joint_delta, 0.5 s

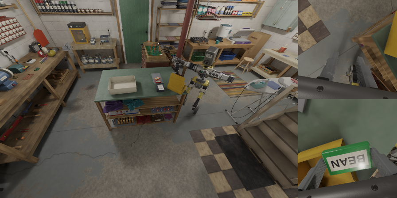R joints 131 68 -116 108 -73 97 -46, 390 -334 980, 1 -1 -100, -99 10 -1, 89. L joints 117 24 -91 112 -79 89 -92, 382 39 1003, 26 0 -97, -1 -100 0, 36. Torso joints 319. Base. Camera 1769 155 1925, -57 -40 -72, -60 80 3

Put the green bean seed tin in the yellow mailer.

R425303534406547425528494 L500500501500501500499500 B500500500
